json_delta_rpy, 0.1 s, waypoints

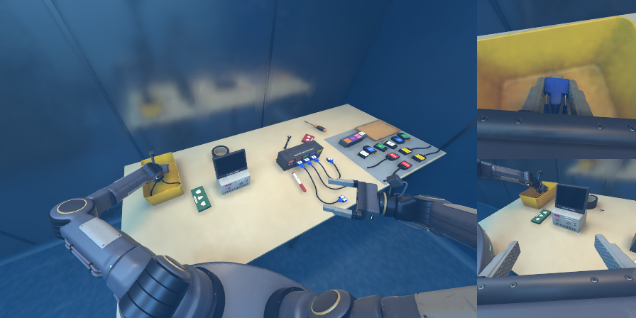R 390 -238 1144, 31 89 -34, 94 -34 -3, 110. L 606 582 876, 65 33 -68, 37 -92 -9, 33. Base. Camera 52 15 1605, 69 12 -71, 17 -99 0

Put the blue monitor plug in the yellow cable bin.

{"right": {"position": {"x": 0.0, "y": 0.1, "z": 0.0}, "rotation": {"roll": 0.0, "pitch": -0.1, "yaw": 0.0}}, "left": {"position": {"x": 0.0, "y": -0.2, "z": 0.2}, "grip": 0.44}, "base": {"forward": -0.1, "left": 0.1, "turn_left": 0.0}}
